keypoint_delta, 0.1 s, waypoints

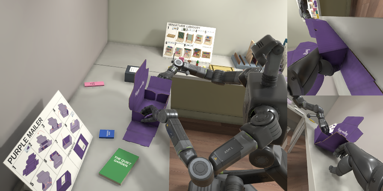R 196 840 1346, -33 83 -45, -51 -56 -66, 40, tips 15 19 124, 21 73 125, 4 74 125, -12 77 121, -28 78 110. L 75 849 1027, -75 63 19, -29 -6 -95, 0, tips 15 -38 124, 21 -51 125, 3 -50 125, -13 -49 121, -28 -48 109. Base. Camera 1658, 5 56 83, 100 -9 0

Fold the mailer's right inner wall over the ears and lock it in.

R471472467514502491529494475t500498501i500503500m500502500r500501500l500500500 L499503499500504495503504504t508473487i499511495m502507496r501503499l500501500 B500501500
